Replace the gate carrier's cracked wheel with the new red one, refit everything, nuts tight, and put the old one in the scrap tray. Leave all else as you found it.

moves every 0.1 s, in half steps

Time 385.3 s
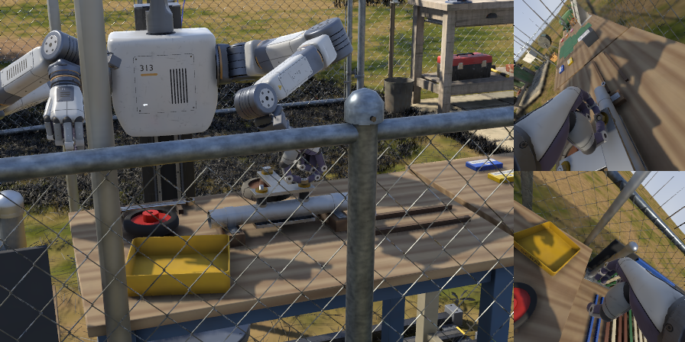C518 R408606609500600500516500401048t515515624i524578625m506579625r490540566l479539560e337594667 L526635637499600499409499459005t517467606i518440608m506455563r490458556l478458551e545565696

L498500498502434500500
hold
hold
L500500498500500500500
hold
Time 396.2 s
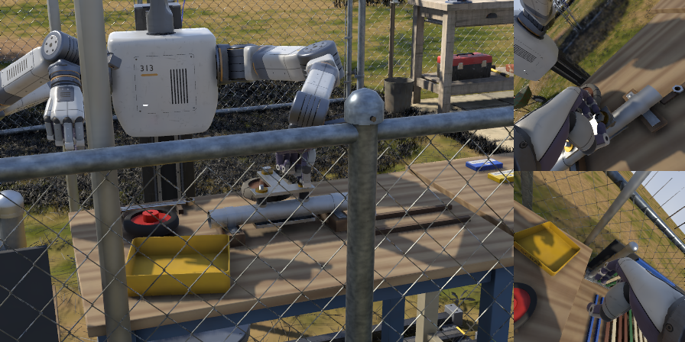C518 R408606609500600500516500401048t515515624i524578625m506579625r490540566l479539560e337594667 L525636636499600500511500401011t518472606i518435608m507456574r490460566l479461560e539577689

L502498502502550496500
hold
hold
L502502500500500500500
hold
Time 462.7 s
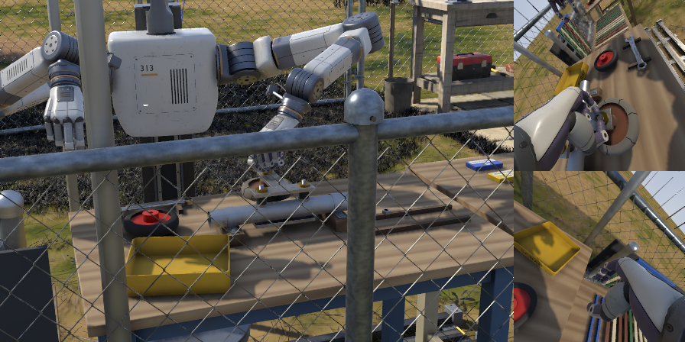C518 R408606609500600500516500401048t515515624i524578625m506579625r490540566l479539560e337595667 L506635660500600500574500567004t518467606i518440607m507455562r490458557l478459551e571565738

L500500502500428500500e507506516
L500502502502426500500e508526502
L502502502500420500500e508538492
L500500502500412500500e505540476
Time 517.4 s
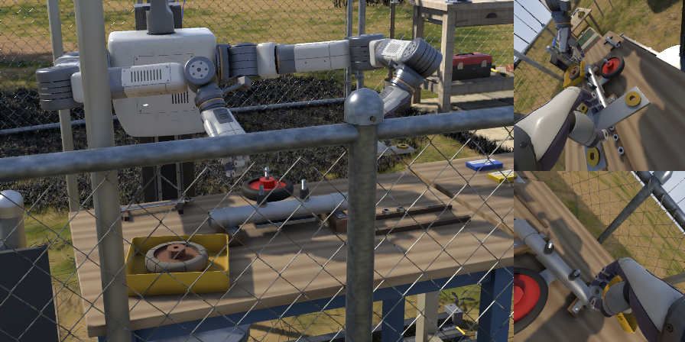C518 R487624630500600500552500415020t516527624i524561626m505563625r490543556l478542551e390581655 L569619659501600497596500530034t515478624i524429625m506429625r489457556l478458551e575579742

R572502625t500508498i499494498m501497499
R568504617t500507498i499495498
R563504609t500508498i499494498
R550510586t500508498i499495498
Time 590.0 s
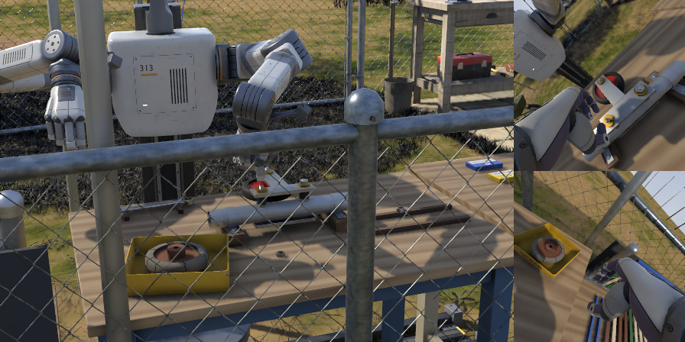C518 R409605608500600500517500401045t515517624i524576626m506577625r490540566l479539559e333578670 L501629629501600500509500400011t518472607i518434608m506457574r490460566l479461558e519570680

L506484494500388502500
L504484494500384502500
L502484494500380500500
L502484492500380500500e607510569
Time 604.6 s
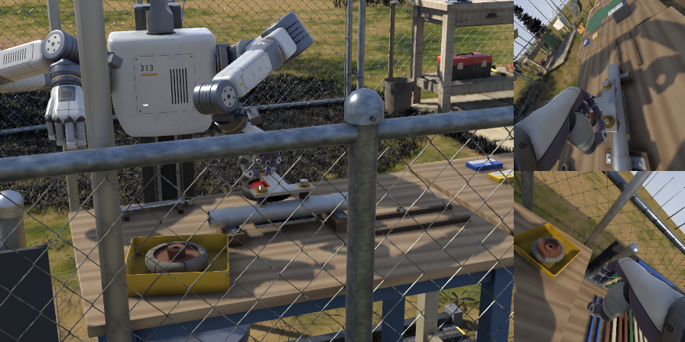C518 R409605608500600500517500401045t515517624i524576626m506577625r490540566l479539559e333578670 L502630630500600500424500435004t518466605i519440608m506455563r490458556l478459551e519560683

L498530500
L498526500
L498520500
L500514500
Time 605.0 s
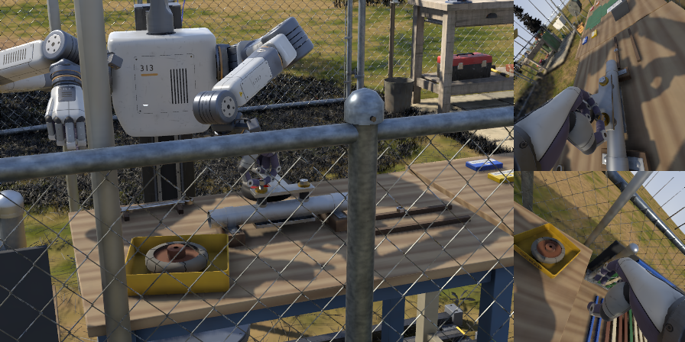C518 R409605607500600500517500401045t515517624i524576626m506577625r490540566l479539559e333578670 L501634630500600500424500435004t518466605i519440608m506455563r490458556l478459551e519563682

L500512500
L500510500500498500500t501492497i502510494r500499500
L500508500
hold
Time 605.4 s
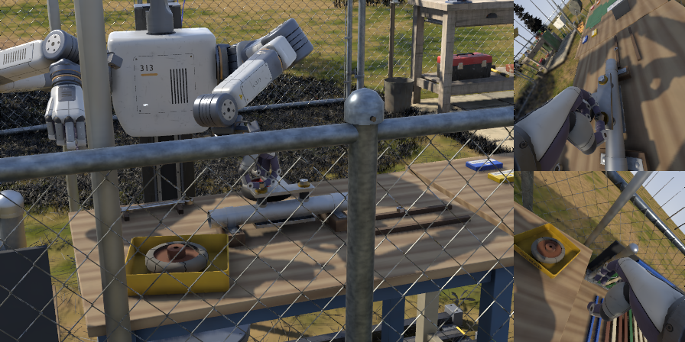C518 R409605608500600500517500401045t515517624i524576626m506577625r490540566l479539559e333578670 L501635630500600500424500435004t518467606i520441607m506455563r490457556l478459551e519564682

hold
L502504500500508500500
L502504500500518500500
L502502500500534500500
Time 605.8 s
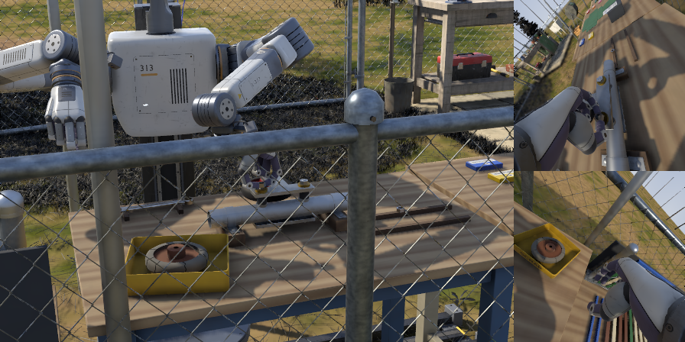C518 R409605608500600500517500401045t515517624i524576626m506577625r490540566l479539559e333578670 L501636630500600500421500438004t518467606i520441607m506455563r490457556l478459551e519563682

L502502500500552500500e513476513
L504504500500584500500
L504504500500612500500e544456536
L506502498500628500500
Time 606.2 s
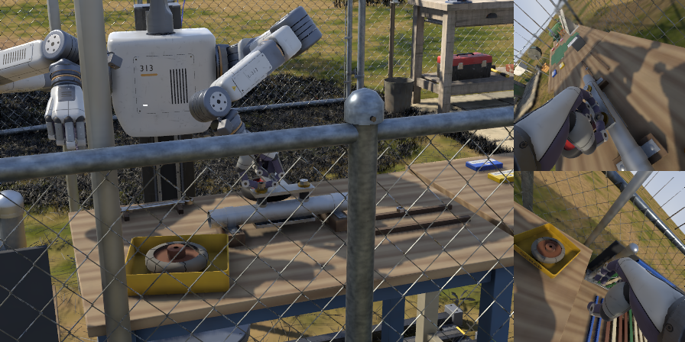C518 R409605608500600500517500401045t515517624i524576626m506577625r490540566l479539559e333578670 L502635630500600499400500494004t518467606i520441607m506455563r490457556l478459551e524558686

L504502498500632500500
L504504498500632500500e597500561
L504504496500634500500
L502502496500634500500
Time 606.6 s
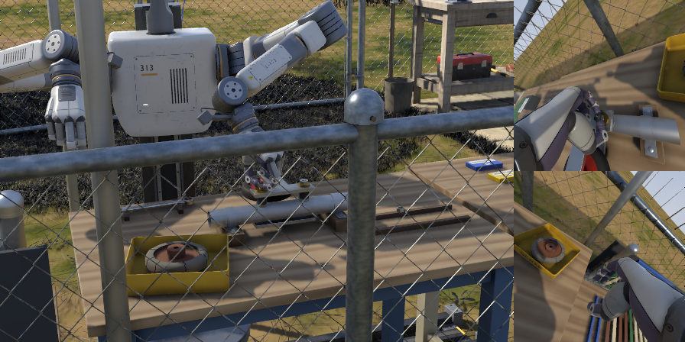C518 R409605608500600500517500401045t515517624i524576626m506577625r490540566l479539559e333578670 L503636630500600500431500572004t518467606i520441607m506455563r490457556l478459551e541555697

L502502496500632500500e592520580
L500502496500620500500
L500502498498606500500
L498502498498596500500e540520542
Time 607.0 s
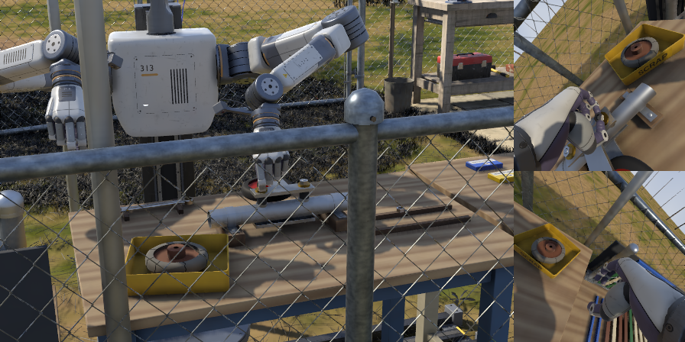C518 R409605608500600500517500401045t515517624i524576626m506577625r490540566l479539559e333578670 L503636629500600500493500600004t518467606i520440607m506455563r490457556l478459551e556560710

L498502498500586502500
L498502498500578502500
L498502498500574502500e526560509
L498502498500576500500e526588501
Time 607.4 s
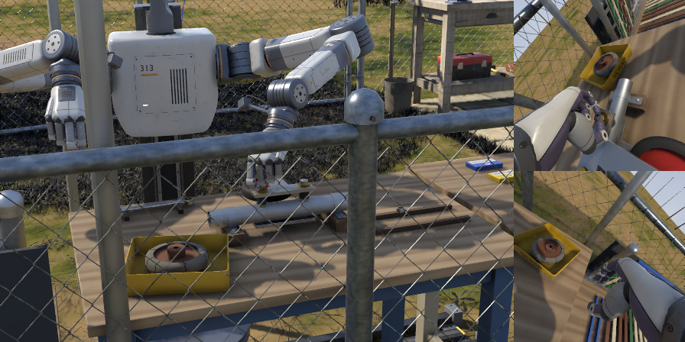C518 R409605608500600500517500401045t515517624i524576626m506577625r490540566l479539559e333578670 L503636629500600500545500589004t517467606i520441607m506455563r490457556l478459551e561565714

L498502498500580500500
L498502500500584500500t502491496i500510496
L496502500500592500500
L496502500500602500500
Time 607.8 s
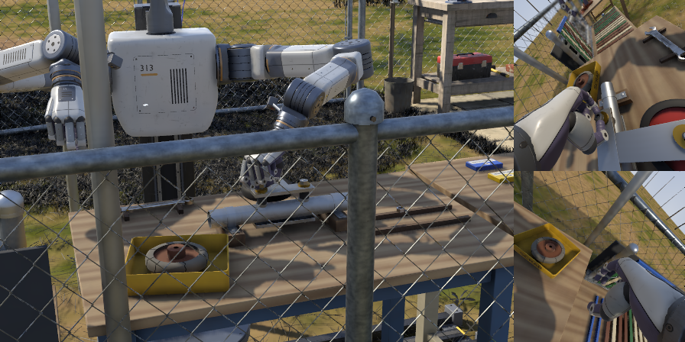C518 R409605608500600500517500401045t515517624i524576626m506577625r490540566l479539559e333578670 L502636628501600499589499545004t518467606i518440608m506455563r490457556l478459551e562579711

L496504500502614500500
L496504500502624500500e426522416
L496502502502630500500
L496502502502634500500
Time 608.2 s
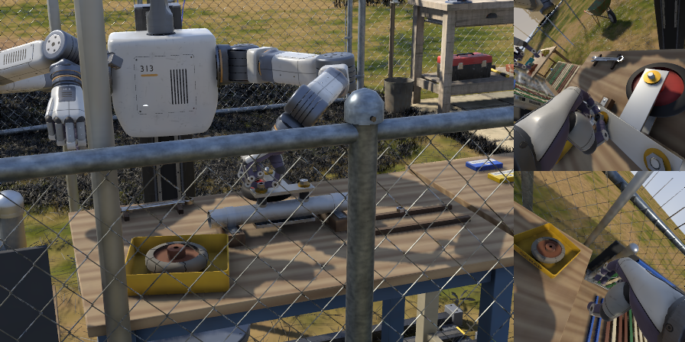C518 R409605608500600500517500401045t515517624i524576626m506577625r490540566l479539559e333578670 L502636628500600499594500466004t518467606i518440608m506455563r490457556l478459551e549584696

L498504504502634498500e386500415
L498502504502634498500
L498502504502630496500e395476445
L498502504502620498500e410452460
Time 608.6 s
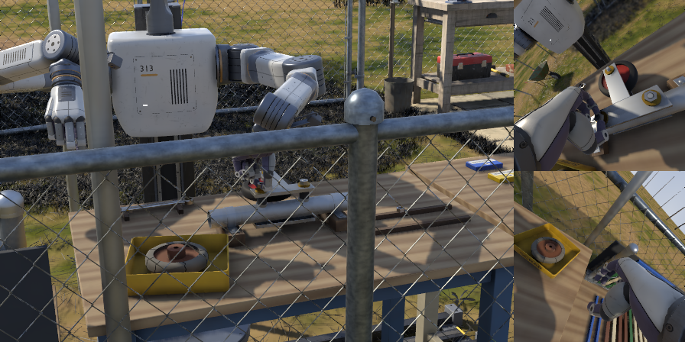C518 R409605607500600500517500401045t515517624i524576626m506577625r490540566l479539559e333578670 L501636629499600499536499407004t519467606i518441607m506455563r490457556l478459551e529584682

L500500504502610496500e429436477
L502498504502580498500
L502494502502544498500e478474497
hold
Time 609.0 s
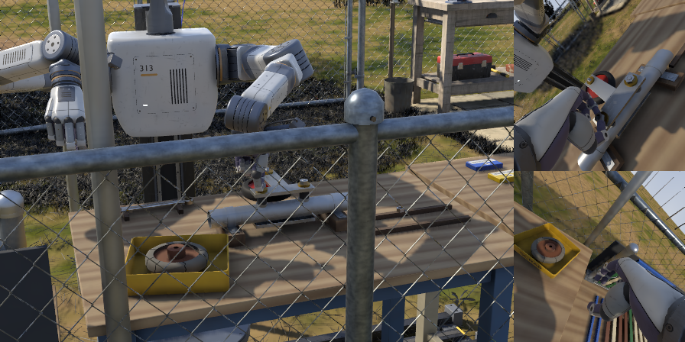C518 R409606607500600500517500401045t515517624i524576626m506577625r490540566l479539559e333578670 L501635629499600500491500400004t519467606i518441608m506455563r490457556l478459551e519575679

hold
hold
L502496500498498498500t500491496i502509495
L502498500498494498500t500496498i501505498
L502500500500482500500t500501500i500501500
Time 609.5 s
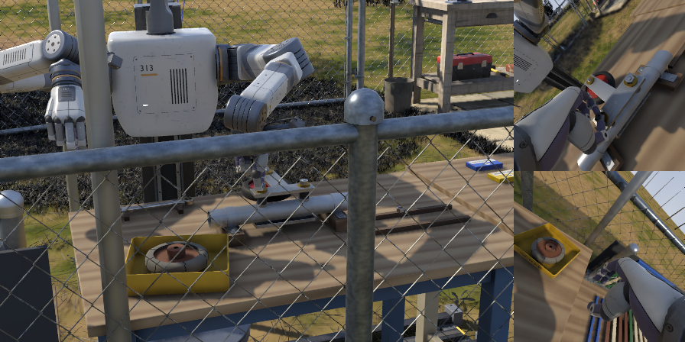C518 R409605607500600500517500401045t515517624i524576626m506577625r490540566l479539559e333578670 L501635629500600500491500400004t519467606i518441608m506455563r490457556l478459551e519574679

L502502498500442500500t501503500i500498500
L502502498500398500500t500504500i499496499e545512516
L504502496500372500500t500504500
L504502498500366502500t500502500i500497500e597494549
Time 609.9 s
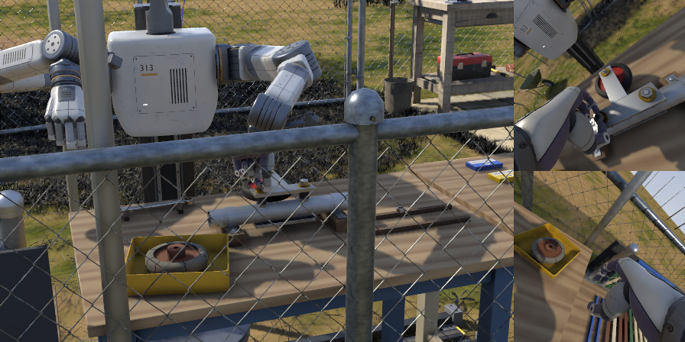C518 R409605607500600500517500401045t515517624i524576626m506577625r490540566l479539559e333577670 L501635629501600500546499411010t519471607i518437608m506455563r490457556l478459551e527576682

L502502498498366502500
L502498500498362502500t500499500
L500498500498364502500i499499500m500500501
L502498500498366502500
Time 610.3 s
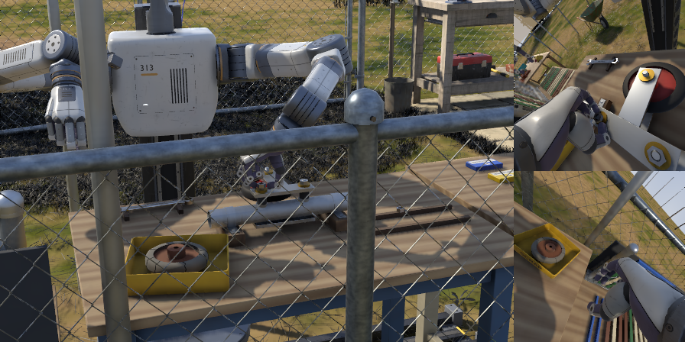C518 R409605608500600500517500401045t515517624i524576626m506577625r490540566l479539559e333578670 L502636629501600500595499469012t519472607i518435608m506455563r490457556l478459551e547574696

L502500500498370502500i500499500m500501505r500502504l501502503e574462588
L500498502498380502500t499500500m500500506r500501504l501502505
L498498502498394502500m500500506r500503505l500501504e521430555
L498498502498416502500m500500506r500501506l500500502
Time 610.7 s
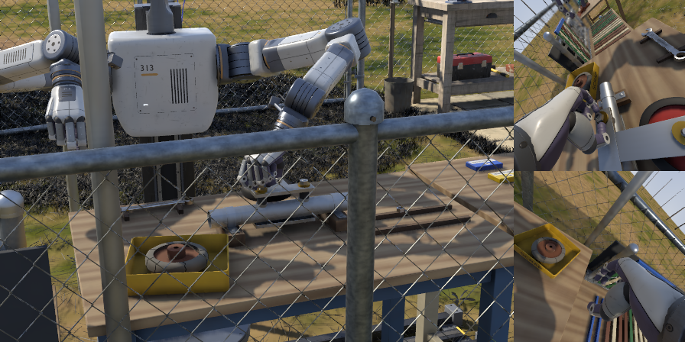C518 R409605608500600500517500401045t515517624i524576626m506577625r490540566l479539559e333578670 L502636629501600500583499556011t518471607i518434608m506456569r490459560l478461555e558565710

L500500502498426500500i500501500l500500502e471408515
L500502502500432500500m500501503
L500500502500438500500r500500502e448414499
L500498502500446500500m500500501l501500502e468452500
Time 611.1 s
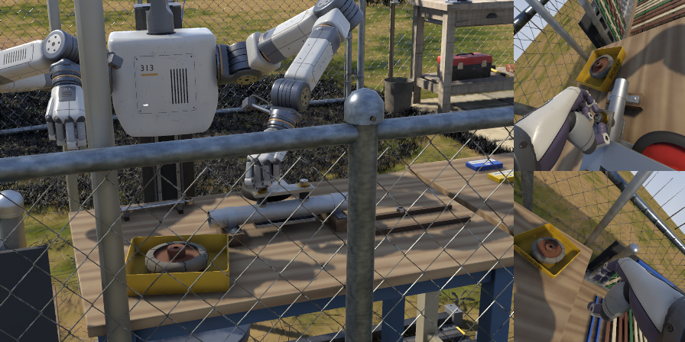C518 R409605608500600500517500401045t515517624i524576626m506577625r490540566l479539559e333578670 L503636629500600500549500587011t518472607i518435608m506456573r490460565l478461557e551548712

L500500502500450500500e484480499
L502500500500452500500e488486497
L502502500500452500500l500500502e496500494
L498498500500448500500e506516492
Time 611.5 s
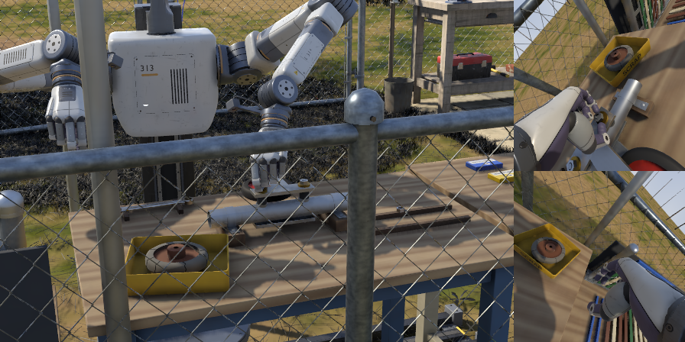C518 R409605608500600500517500401045t515517624i524576626m506577625r490540566l479539559e333578670 L503636629500600500519500598011t518471607i518435608m506456574r490460566l479461559e548545711

L498500500500428500500e513540481
L500500500500406500500e510560465
L502502500498386500500e493570444
L500500502500372500500
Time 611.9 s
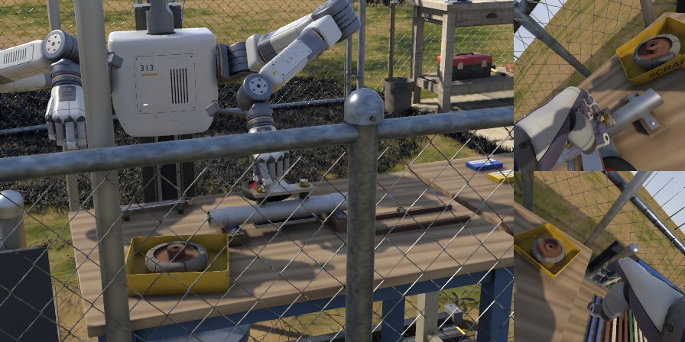C518 R409605608500600500517500401045t515517624i524576626m506577625r490540566l479539559e333578670 L503636629500600500463500593011t518471607i518435608m506456574r490460566l478461560e550555706

L498500502500368500500
L494500502500364500500
L496502502500362500500e406516426
L496502502502364500500e405514437
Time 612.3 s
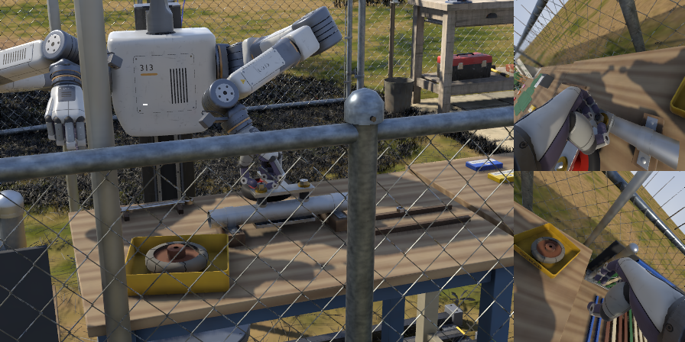C518 R409605608500600500517500401045t515517624i524576626m506577625r490540566l479539559e333577670 L502635630500600499405500530011t518471607i518435608m506456574r490460566l478461560e535559691

L496502500502366500500
L494500500502364500500e428534453
L496500500502396500500
L498500500502446500500
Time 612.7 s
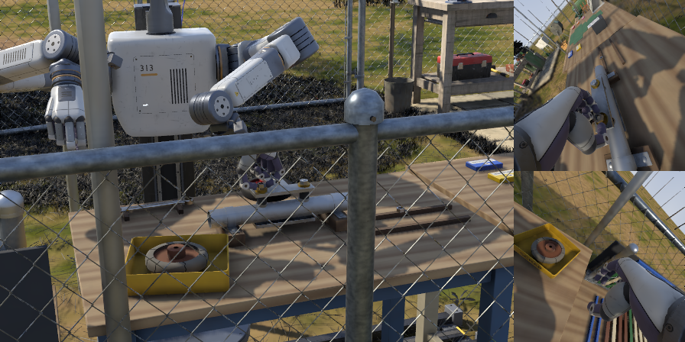C518 R409605607500600500517500401045t515517624i524576626m506577625r490540566l479539559e333577670 L502635630501600500414500449011t518472607i518435608m506456574r490460566l478461560e522564683

hold
hold
L500500500498500500500
hold
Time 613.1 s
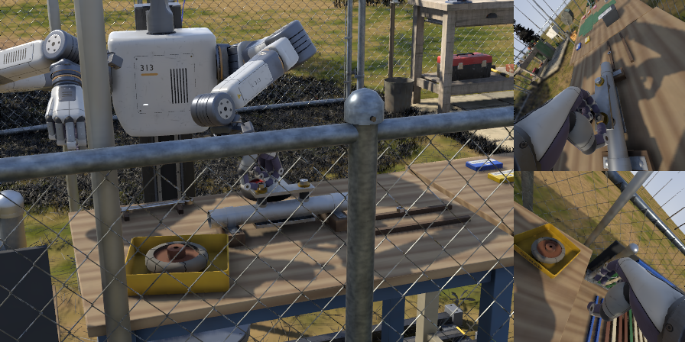C518 R409605608500600500517500401045t515517624i524576626m506577625r490540566l479539559e333578670 L502636630500600500418500443011t518472607i518435608m506456574r490460566l478461560e521565682

hold
L500498500500506500500t500495500i501505500
L500498500500510500500
Li501506500
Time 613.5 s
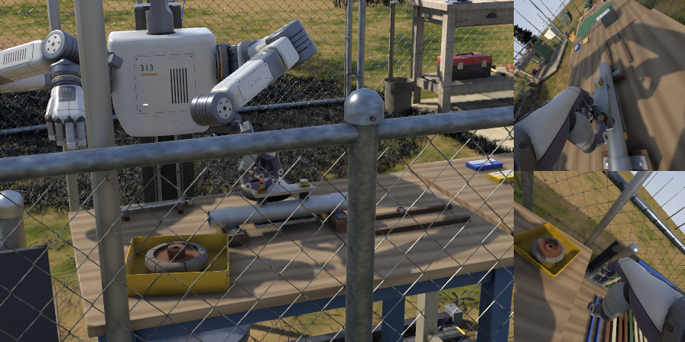C518 R409605607500600500517500401045t515517624i524576626m506577625r490540566l479539559e333578670 L502635630500600500417500445008t518470607i518437608m506456574r490460566l478461560e521564682

L502500500500504500500t500500499i500501499
L502500500500508500500t500499498i500503498m500500499r500500499l501500499
L500500500500520500500t500496497i500505497m500500497r500500497l501500497
L502500500500558500500t501494497i501507497
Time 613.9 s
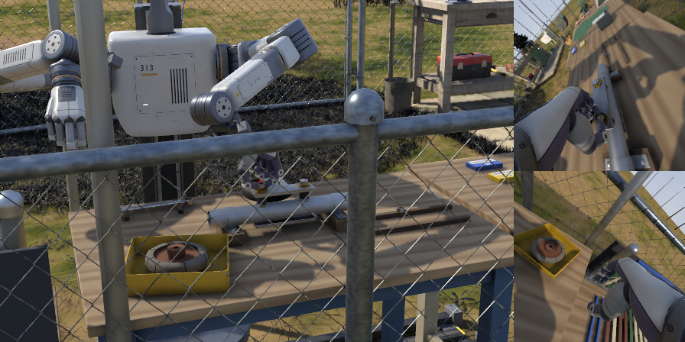C518 R409605607500600500517500401045t515517624i524576626m506577625r490540566l479539559e333578670 L502635630500600499413500451005t518468606i518440608m506456573r490460565l479461559e522564683

L502500500500600500500i501506497m500500497r500500497e542464532
L504500500500628500500t500494498i501508497m500500497r500500497l501500498
L504500500500634500500m500500497l501500498e571462555
L504500498502634500500m500500497r500500497l500500498
